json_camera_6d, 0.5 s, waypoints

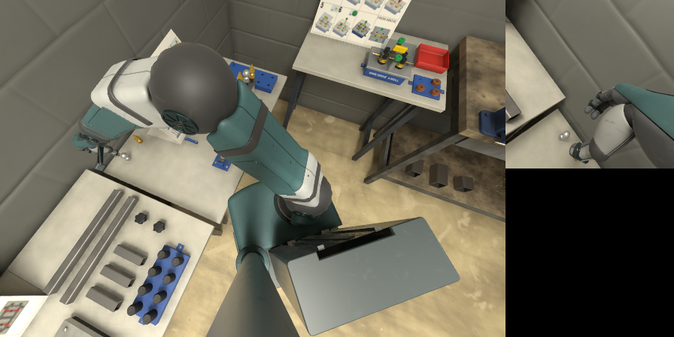R -494 -57 618, -12 25 96, -98 -21 -7, 55, tips 15 12 124, 24 82 125, 7 82 125. Base. Camera 814, 0 -36 -93
{"arm": {"position": [-0.494, -0.057, 0.618], "rotation": [-0.186, 0.945, -0.269, -0.975, -0.211, -0.067], "gripper": 0.055, "thumb": [0.015, 0.012, 0.124], "index": [0.024, 0.082, 0.125], "middle": [0.007, 0.082, 0.125]}, "base": [0.000, 0.000, 0.000]}

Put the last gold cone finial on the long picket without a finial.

{"arm": {"position": [-0.545, -0.144, 0.787], "rotation": [-0.346, 0.906, -0.243, -0.919, -0.379, -0.103], "gripper": 0.055, "thumb": [0.015, 0.011, 0.124], "index": [0.024, 0.082, 0.125], "middle": [0.007, 0.082, 0.125]}, "base": [0.000, 0.000, 0.000]}
